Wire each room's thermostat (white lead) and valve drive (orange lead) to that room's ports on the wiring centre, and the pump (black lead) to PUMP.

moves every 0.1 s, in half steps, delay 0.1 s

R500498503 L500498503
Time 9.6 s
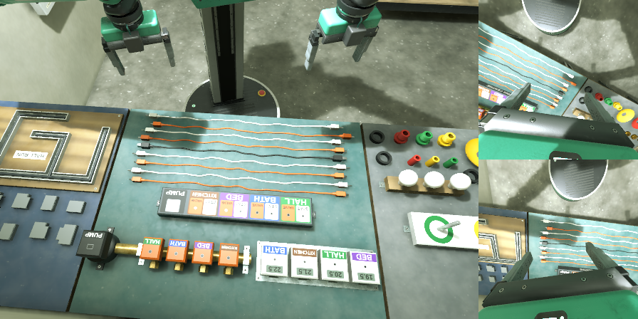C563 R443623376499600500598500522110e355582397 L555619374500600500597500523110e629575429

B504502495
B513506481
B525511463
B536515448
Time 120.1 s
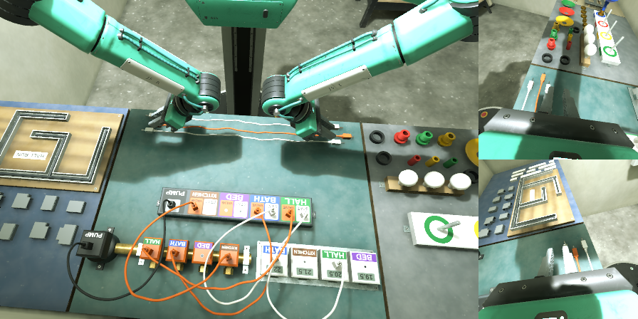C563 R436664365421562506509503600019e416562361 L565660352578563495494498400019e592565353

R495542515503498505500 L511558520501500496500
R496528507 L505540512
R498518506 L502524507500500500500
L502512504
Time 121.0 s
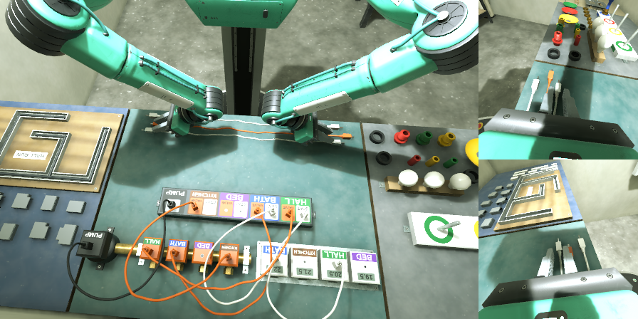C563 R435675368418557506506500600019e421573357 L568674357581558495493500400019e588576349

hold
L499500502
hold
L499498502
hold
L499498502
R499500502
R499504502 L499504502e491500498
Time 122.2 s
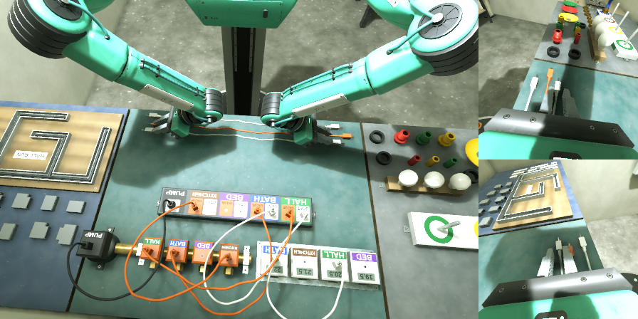C563 R434677367418557506507500600019e420574357 L568677356582557494493500400019e586577348

R485518502e475534502 L514516499
R478512504 L521510500
R475504505 L524502500
R479500503 L520500501
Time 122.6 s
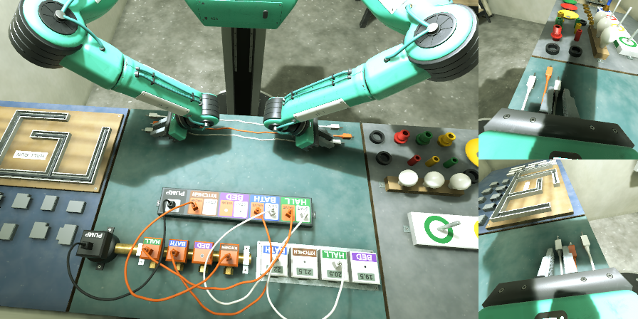C563 R431681368418557506508500600019e416580357 L571680356582557494492500400019e587580348

R485500502 L514500502
R490502502 L509500502
R493502502 L504500501
hold
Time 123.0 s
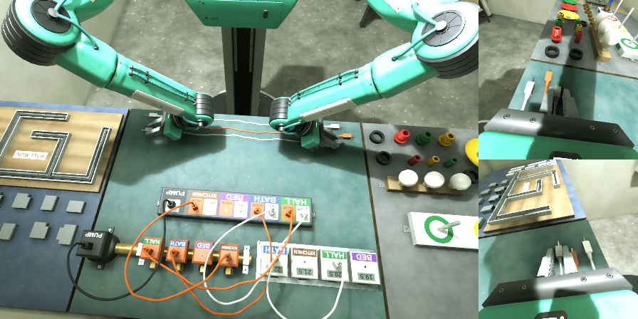C563 R428682368418557506507500600019e413580358 L574681356582557494492500400019e590580349

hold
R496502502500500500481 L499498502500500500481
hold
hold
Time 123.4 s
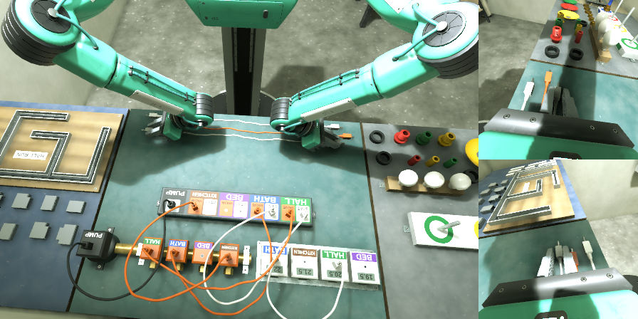C563 R428682368418557506508500600014e413580358 L575681355582557494492500400012e590580349

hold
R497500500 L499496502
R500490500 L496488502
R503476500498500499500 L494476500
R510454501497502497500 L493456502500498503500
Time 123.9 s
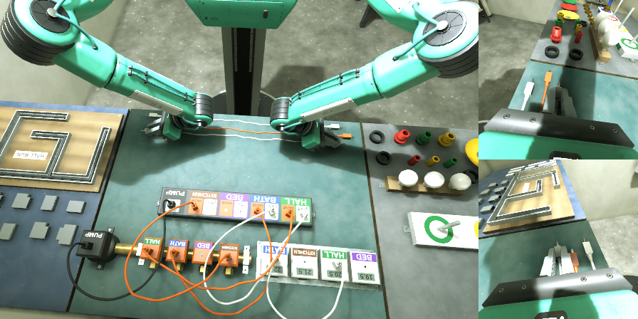C563 R428681368418557506507500600012e413579358 L574680355582557494492500400012e590579349

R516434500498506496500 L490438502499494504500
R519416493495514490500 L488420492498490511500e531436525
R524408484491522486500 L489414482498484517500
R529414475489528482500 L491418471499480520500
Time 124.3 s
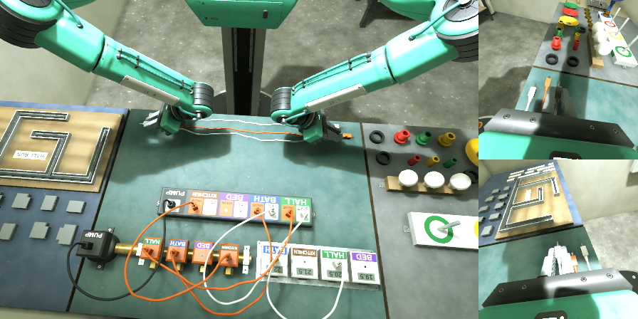C563 R431668367421561509512502599012e409569361 L572668355579561496496499400013e595570352

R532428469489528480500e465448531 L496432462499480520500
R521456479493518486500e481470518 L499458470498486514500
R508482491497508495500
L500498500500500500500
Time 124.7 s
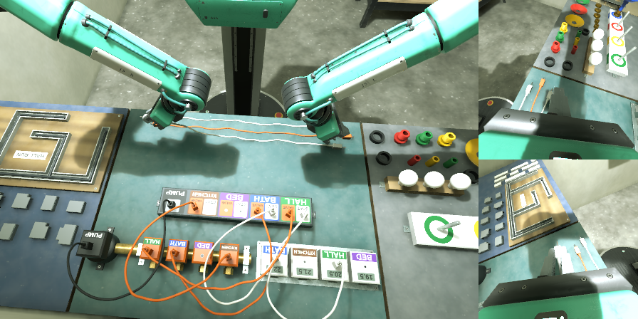C563 R437654361432571517530506595012e402558367 L571654348570571505510498400000e606560360

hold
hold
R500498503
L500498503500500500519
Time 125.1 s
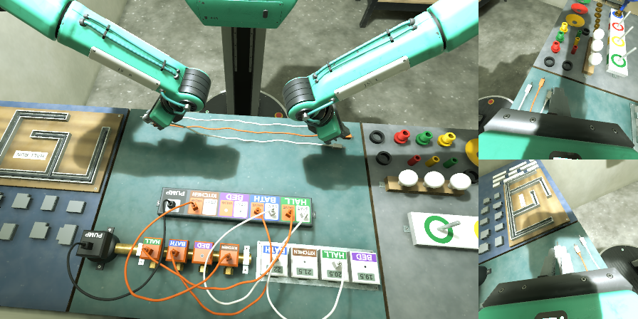C563 R436654361432571517531506595012e402558367 L571654348570571506510498400000e606559360

L498494506500502497500
L494490513500506494500
L491502519501512490500
L493524520502520486500
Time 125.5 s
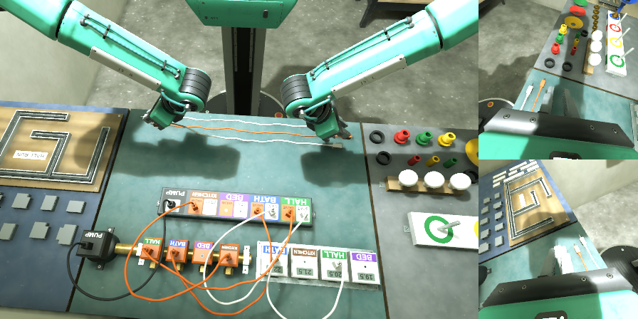C563 R437653361432571517531506595012e402558367 L571653349572569503506498400019e605559360

L494548519502524483500
L494564516500524482500
L494566513499518486500
L496560510501512490500
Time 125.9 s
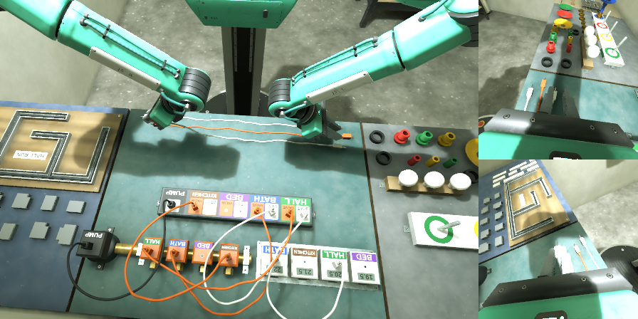C563 R437653361432571517531506595012e402558367 L569664352580560492490499401019e594565353

L498546506e472536484
L499532504e479524490
L499518504e491514495
L500508503
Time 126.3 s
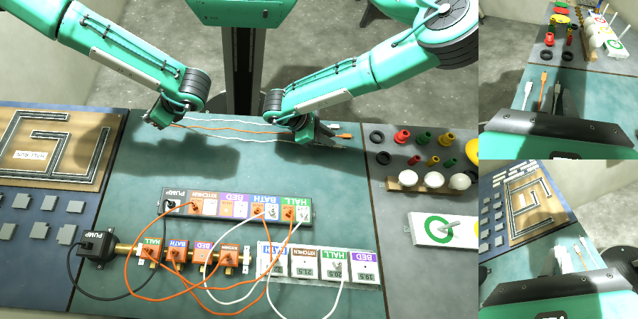C563 R437653361432571517531506595012e402558367 L569674353581557489486500401019e587574349

hold
hold
L502500501
L507504501500502500500
L516508500
